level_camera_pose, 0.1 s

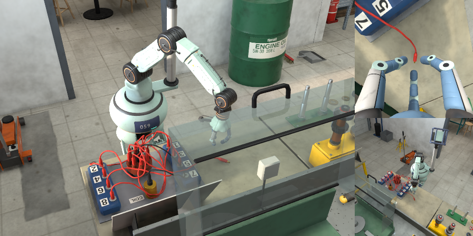R 156 1127 1306, -10 99 7, 62 1 78, 33, tips 0 -24 147, 21 12 147, -21 12 147. Base. Camera 1280, -2 60 80, 100 3 0
R539782576490599507562501578033t500500500i500500500m500500500 B500500500

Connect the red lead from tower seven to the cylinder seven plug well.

R545789577487599505541501591033m499500500
